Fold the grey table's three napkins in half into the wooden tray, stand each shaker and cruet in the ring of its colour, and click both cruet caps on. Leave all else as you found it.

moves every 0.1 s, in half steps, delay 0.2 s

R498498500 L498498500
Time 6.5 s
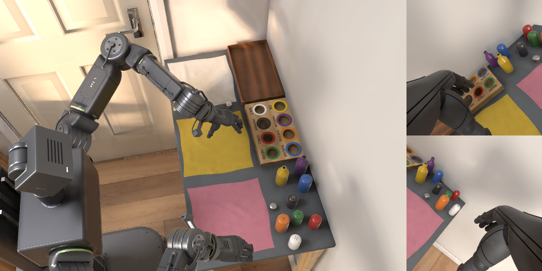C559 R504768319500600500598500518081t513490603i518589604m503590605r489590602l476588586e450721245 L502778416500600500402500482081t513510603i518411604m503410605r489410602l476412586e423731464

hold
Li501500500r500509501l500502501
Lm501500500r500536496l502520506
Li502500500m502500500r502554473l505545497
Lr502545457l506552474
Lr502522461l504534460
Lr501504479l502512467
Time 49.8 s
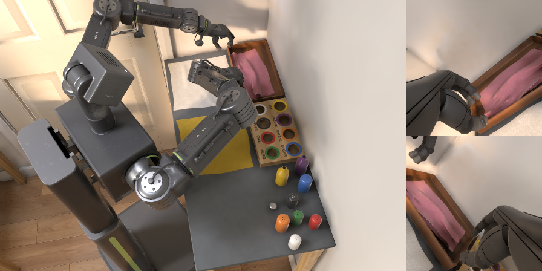C559 R514800484527596506586473544017t513519605i512560605m505536562r492534556l482533550e513733409 L505800532517598504405518475026t513480604i519442605m505442605r492466555l482467550e406738514

hold
hold
hold
hold
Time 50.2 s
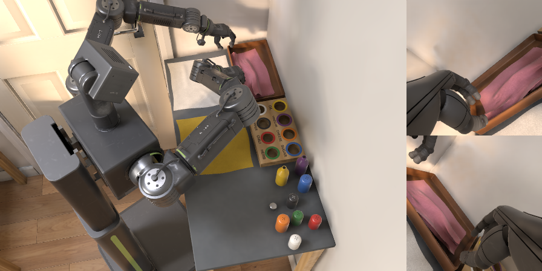C559 R515800485527596506586473544017t513519605i512560605m505536562r492534556l482533550e513733409 L506800532517598504405518475026t513480604i519442605m505442605r492466555l482467550e406738515

hold
hold
hold
hold
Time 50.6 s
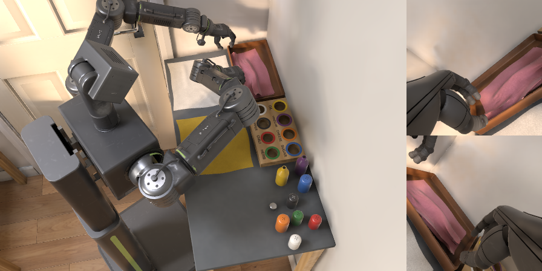C559 R516801485527596506586473544017t513519605i512560605m505536562r492534556l482533550e513733409 L506801533517598503405517475026t513480604i519442605m505442605r492466555l482467550e406738515

hold
Lt500502501i500497501m500502499
Lt500510502i499488502m499512491
Lt500521501i497479501m499521476
Lt500525498i495476498m500518465
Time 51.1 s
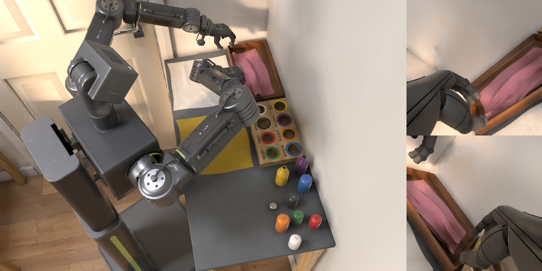C559 R515801485527596506586473544017t513519605i512560605m505536562r492534556l482533550e513733409 L506801533517598503405517475027t513481604i520441606m505442605r492466555l482467550e406738515

Lt500521497i495481496m501510468
Li496489497m501500482
Lm501500492
Lm500500497
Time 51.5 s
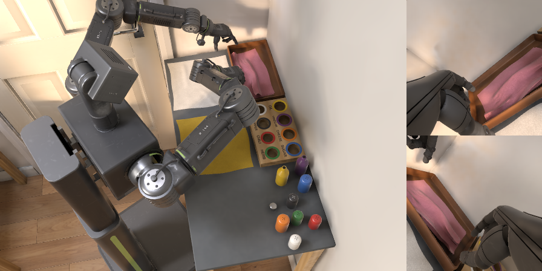C559 R515801485527596506586473544017t513519605i512560605m505536562r492534556l482533550e513733409 L506801533517598503405517475052t512505604i515416605m505463571r492466555l482467550e406738515

hold
Rt500498500i500501500 Lt500495501i499502500
R490498497504502504500t500493500i500506500 L490498497504500502500t500488501i499507501
R478498496507504509500i500506500e496496504 L478498498508502505500t500484501i500511501
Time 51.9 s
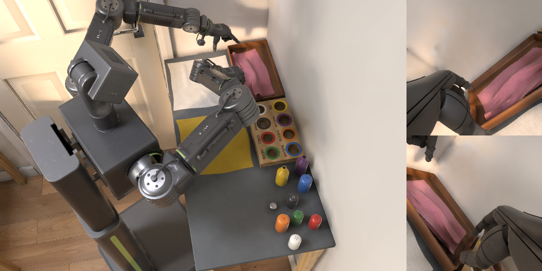C559 R515801485527596506586473544017t513519605i512560605m505536562r492534556l482533550e513733409 L506801533517598503405517475061t512510603i513411604m505463563r492466555l482467550e406738515

R460502495513508515500e494496506 L460500499513504509500t500487500i500515501
R444504496519512520500e491496507 L446504500519506514500t500488500i500514501
R434508495522516524500e489502511 L436508499521508518500t500494500i500511500
R432510495524516528500e496508506 L434512499523508520500t500495500i500505500
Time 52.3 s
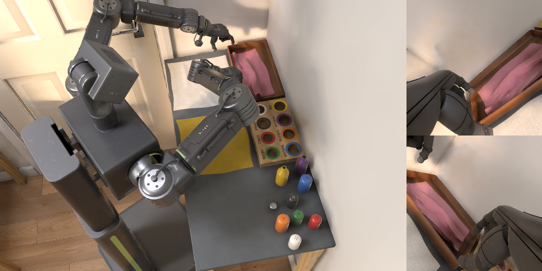C559 R512801485522597509588476540026t513512605i512566605m505536562r492534556l482533550e513733409 L502801533514599508404516477038t512494604i512425605m505463563r492466555l482467550e404737515

R432514495524516528500e496512506 L436516499523508520500t500499500i501500500
R432520495524516528500e496516506 L436520497525508520500t501492499i501506499m500500499
R430528494522516526500e489524513 L434526499523506516500t500499500i500501500
R426536494520516524500e482526519 L430534498521504514500t500495500i500507500
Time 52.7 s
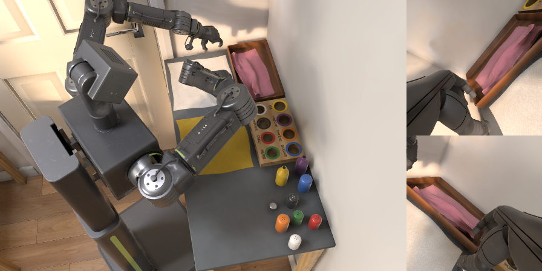C559 R500803485510597521594485529027t513512605i512566605m505536562r492534556l482533550e512733410 L492803534505598519402508482028t512488604i513432605m505463563r492466555l482467550e397736515

R426546494518516522500e480540521 L432546499519502514500t500503500i500498500
R432556493516516521500e480548521 L436558497517502513500i500498500
R450566494515514519500e487562513 L454566496515502511500e486518501
R470570496511510515500e492572505 L472572496511502507500e504528502
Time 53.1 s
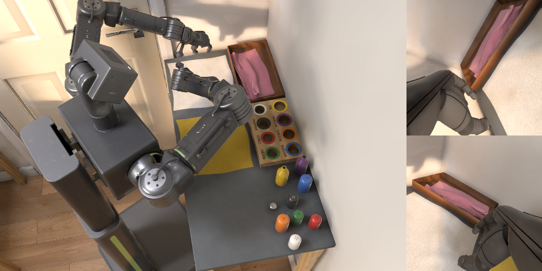C559 R488809485499595531598494520027t513512605i512566605m505536562r492534556l482533550e509737413 L481809534498595531401502485024t513485604i513436605m505463562r492466555l482467550e390737515

R486566495e498570496 L488566495508500505500e514530503
R494554496e496560498 L494556496
R498536496e498540496 L498536496
hold
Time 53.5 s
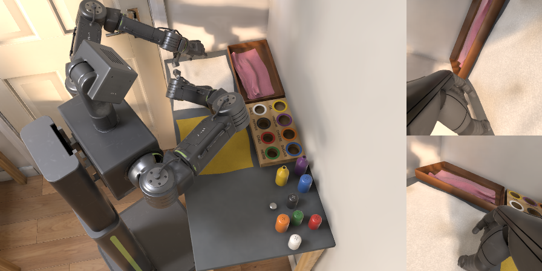C559 R483820485494593537599501514027t513512605i512566605m505536562r492534556l482533550e508747414 L476820534494593537401499486027t513488604i513433605m505463562r492466555l482467550e389742515

hold
hold
hold
hold
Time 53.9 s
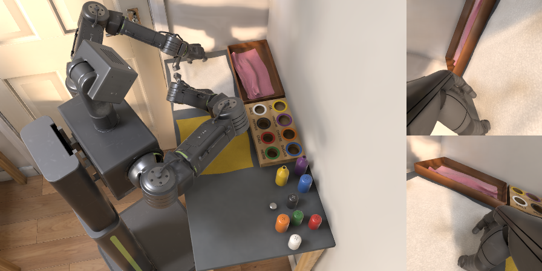C559 R483824485494593537599501514027t513512605i512566605m505536562r492534556l482533550e508752414 L476824534494593537401499486027t513488604i513433605m505463562r492466555l482467550e390744515

R500500498 L498500498
R500502498 L498502498
R500504498 L498504498
R500504498 L500504498
R500504498 L500504498
L500504498
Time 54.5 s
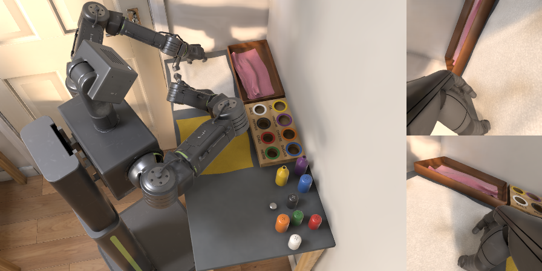C559 R483824485494593537599501514027t513512605i512566605m505536562r492534556l482533550e508753414 L475824534494593537401499486027t513488604i513433605m505463562r492466555l482467550e391744515

R498502498 L500504498
R498502498 L500504498
L500504498
R500502496 L500506498
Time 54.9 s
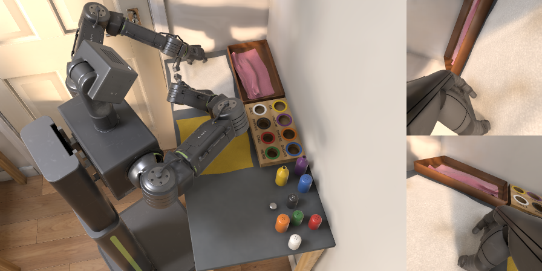C559 R483825485494593537599501514027t513512605i512566605m505536562r492534556l482533550e507753414 L476825534494593537401499486027t513488604i513433605m505463562r492466555l482467550e391745515

hold
L498506498
hold
hold
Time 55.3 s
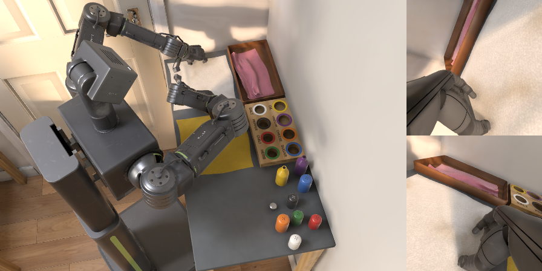C559 R483825485494593537599501514027t513512605i512566605m505536562r492534556l482533550e507753414 L476826534494593537401499486027t513488604i512434605m505463562r492466555l482467550e391745515

R500498500t500504500i500498500 Lt500498500i500501500
Rt500507500i500495500 L498504498t500495500i500505500
hold
Rt500505500i500495500
Rt500505500i500495500 Lt501496500i501505500
Lt501496500
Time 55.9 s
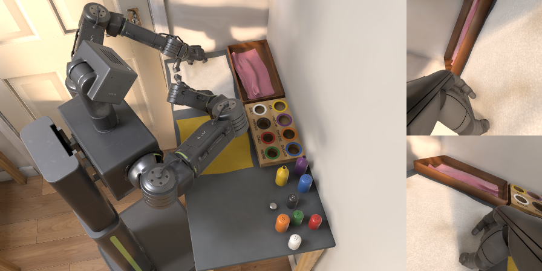C559 R483825485494593537599501514020t513517605i512563605m505536562r492534556l482533550e507754414 L476826534494593537401499486024t512486604i512434605m505463562r492466555l482467550e391746515

Rt500505500i500495500 Lm500500501
Rt500505500i500495500 Lt501496500i501505500
Rt500505500i500495500
Rt499505500i500495500 Lt501496500
